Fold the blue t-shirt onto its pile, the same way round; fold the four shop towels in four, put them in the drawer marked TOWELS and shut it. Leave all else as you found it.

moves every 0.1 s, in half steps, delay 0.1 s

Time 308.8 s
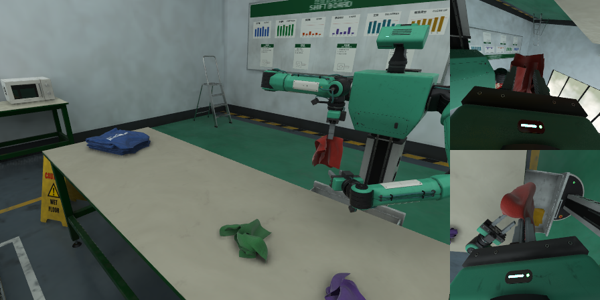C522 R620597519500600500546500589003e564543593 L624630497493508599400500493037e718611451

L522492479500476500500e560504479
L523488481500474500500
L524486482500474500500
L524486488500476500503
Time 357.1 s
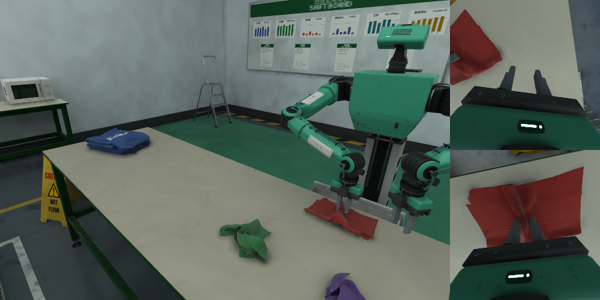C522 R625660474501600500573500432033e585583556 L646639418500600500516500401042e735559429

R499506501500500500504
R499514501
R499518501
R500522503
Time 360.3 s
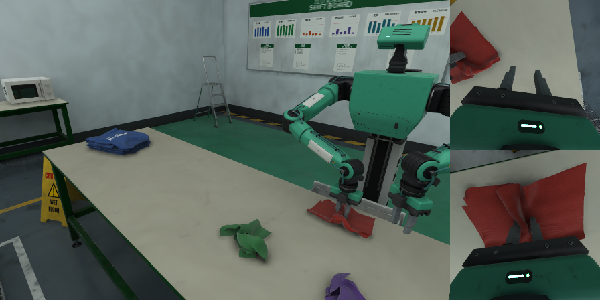C522 R625666473500600500573500431022e587587555 L646639418500600500516500401042e735559429

R501500501500500500495
R501496501500500500490
R501492501
R500490503
R500488503
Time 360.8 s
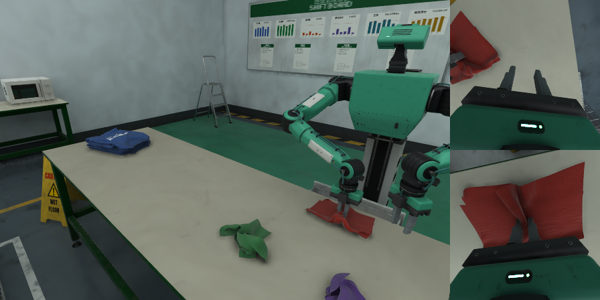C522 R625665473500600500573500431013e586587555 L646639418500600500516500401042e735559429

R500488503500500500497
R501490501500500500506
R500490503500500500492
R500492503
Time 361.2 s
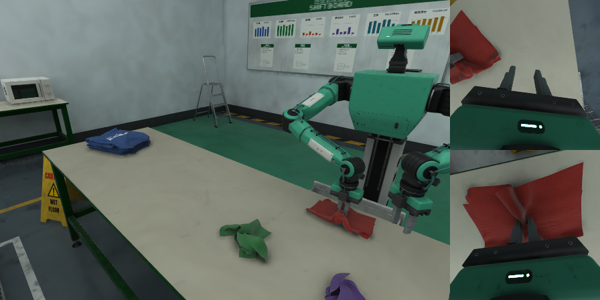C522 R626664473500600500573500431009e586586555 L646638418500600500516500401042e735559429

R500494503500500500497
hold
hold
hold
R500496503
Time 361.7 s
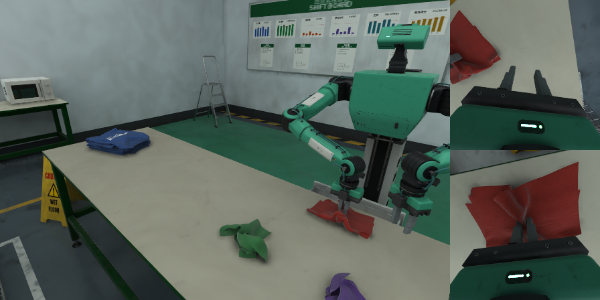C522 R626663473500600500573500432009e586586555 L646639418500600500516500401042e735559429

hold
hold
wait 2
R501484501
R501468501
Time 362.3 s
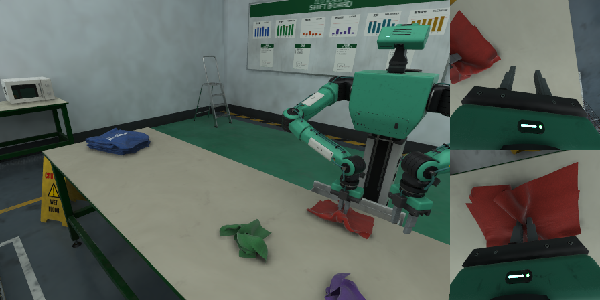C522 R626662473500600500573500432009e586585555 L646639418500600500516500401042e735559429

R501450501
R503438503e490466498
R504434502e490462498
R510434502
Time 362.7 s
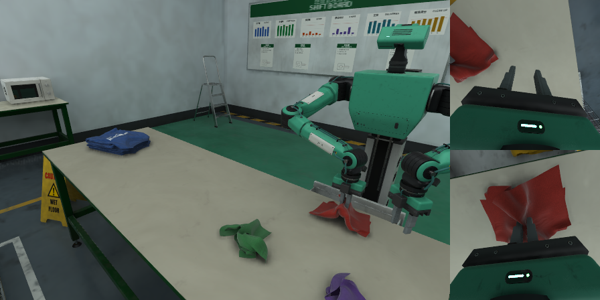C522 R626652473500600500573500432009e584578555 L646639418500600500516500401042e735559429

R518434499
R530434496
R541442494
R547452494
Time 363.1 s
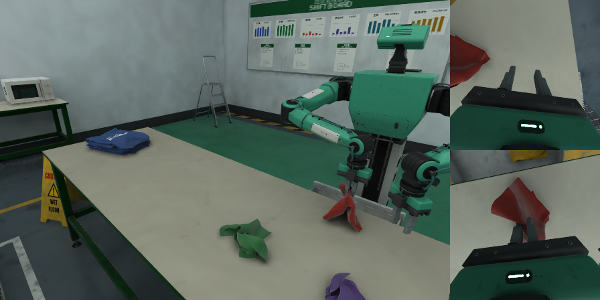C522 R631638472500600500573500432009e585573552 L646639418500600500516500401042e735559429

R550466494
R552480494e522490474
R558488494
R561490494
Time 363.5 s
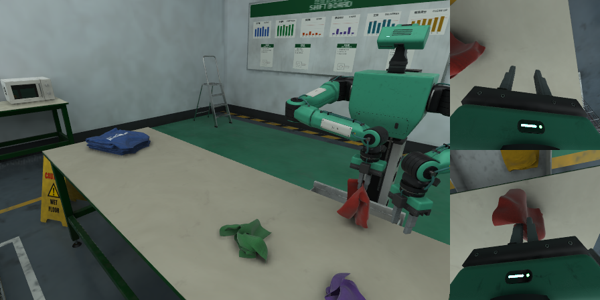C522 R643632470500600501573500432009e589570546 L646638418500600500516500401042e735559429

R565492496
R568492496
R572494497
R571494499
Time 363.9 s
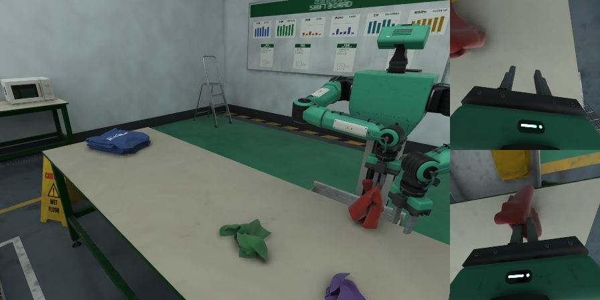C522 R656631469500600501573500432009e597571539 L646639418500600500516500401042e735559429

R569496500499502499500e539500468
R566496500
R568500501
R569504503496500496500
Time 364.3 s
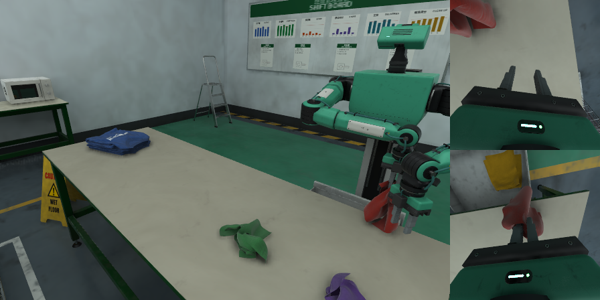C522 R671630468501600500572500431009e605571533 L646639418500600500516500401042e735559429

R571512504493500496500
R572518506493500496500
R572524509496500496500
R568530510496500496500
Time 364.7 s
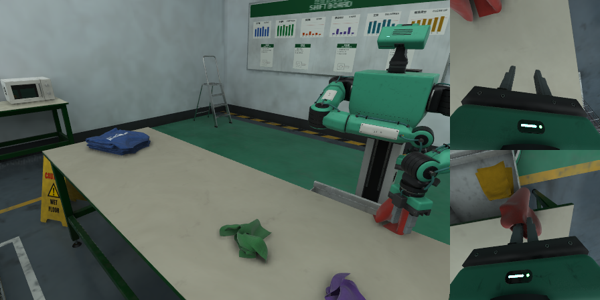C522 R688635469504600497572495431009e613575529 L646639418500600500516500401042e735559429

R559534510494500494500e529522489
R548534510494500494500 Le493494501
R537536509494500494500
R527540510494500494500
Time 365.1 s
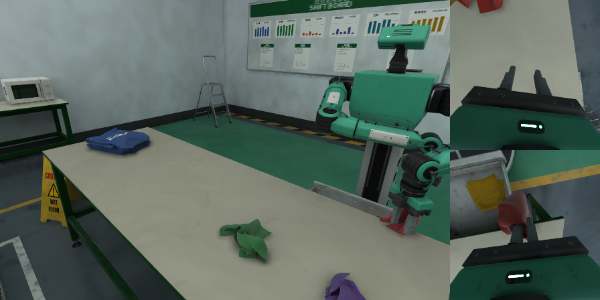C522 R699642470507599493572490431009e618580527 L646639418500600500516500401042e734558429

R521546510494500494500
R520552509494500494500
R517560509494500494500
R514564509494500494500
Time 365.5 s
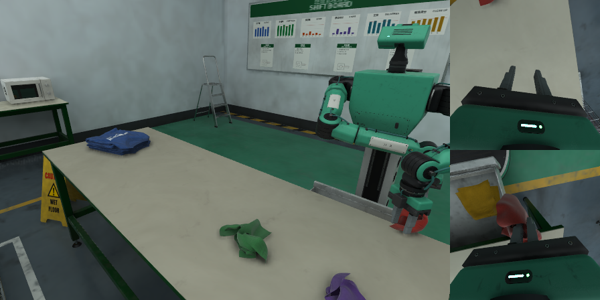C522 R703654472512599489571484432009e620588529 L646639418500600500516500401042e734558429

R510562507494500494500
R506558506496500496500e507534510
R504546504e506522506
R503534503496500498500
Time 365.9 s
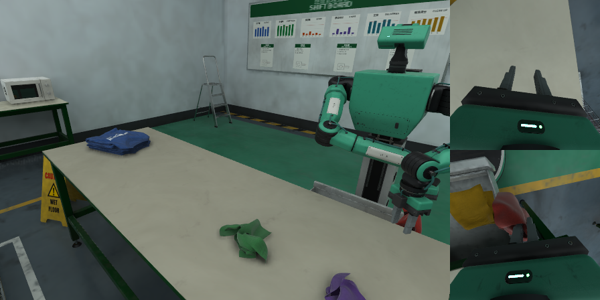C522 R705667473515598487571480432009e621595531 L646639418500600500516500401042e734558429

R501516501
hold
hold
hold
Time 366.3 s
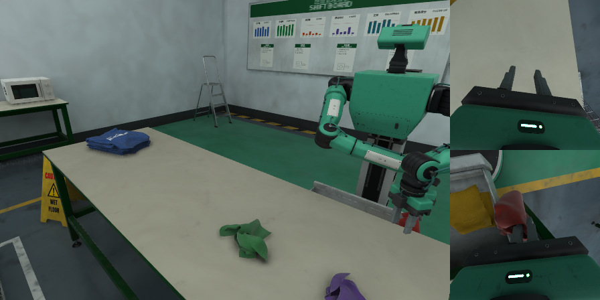C522 R705669472515598485571479433009e621597532 L646638418500600500516500401042e734558429

R500498503
hold
hold
hold
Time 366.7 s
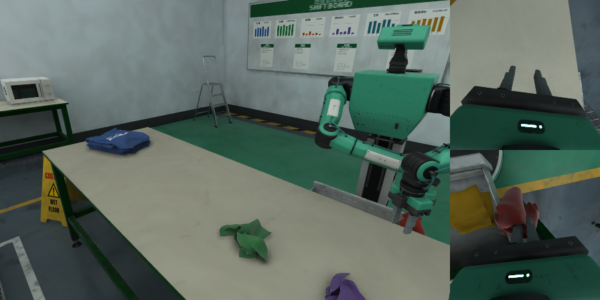C522 R705669472515598485571479433009e621597532 L646639418500600500516500401042e734558429

hold
hold
hold
hold
